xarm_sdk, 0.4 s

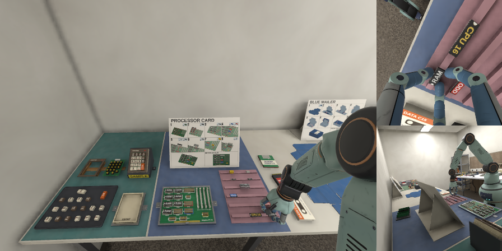R 344 -174 19, 0 1 -100, 100 0 0, 22, tips 0 -20 147, 16 10 147, -16 10 146. Base. Camera 62 207 690, 83 -3 -56, -4 -100 0
arm.set_servo_cartesian([344.3, -173.7, 18.6, -179.9, -0.4, 90.3])
arm.set_gripper_position(133)
arm.move_thumb(0.0, -19.8, 146.7)
arm.move_index(16.2, 9.8, 146.5)
arm.move_middle(-15.9, 9.9, 146.3)
base.move(0.0, 0.0, 0.0)

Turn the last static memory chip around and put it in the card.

arm.set_servo_cartesian([343.9, -173.2, 25.1, -179.9, -0.4, 90.3])
arm.set_gripper_position(114)
arm.move_thumb(0.0, -17.9, 146.0)
arm.move_index(15.9, 8.8, 145.9)
arm.move_middle(-15.7, 9.3, 145.7)
base.move(-0.1, 0.0, 0.0)
